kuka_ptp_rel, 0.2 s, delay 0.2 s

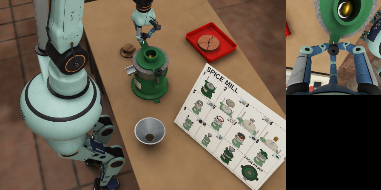R joints -17 -2 131 -3 43 -149, 297 93 226, 0 1 -100, -98 22 1, 25, tips 0 -21 146, 19 10 146, -17 10 146. Torso joints 269. Base. Camera -63 -894 1275, 20 54 -82, 94 -34 0

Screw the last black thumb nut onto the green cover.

PTP_REL {A1 0.12, A2 0.40, A3 0.51, A4 -0.02, A5 -0.92, A6 -0.07}
GRIP(10.5)
SET_thumb({thumb_x 0.0, thumb_y 1.4, thumb_z -1.1})
SET_index({index_x -1.3, index_y 1.4, index_z 0.8})
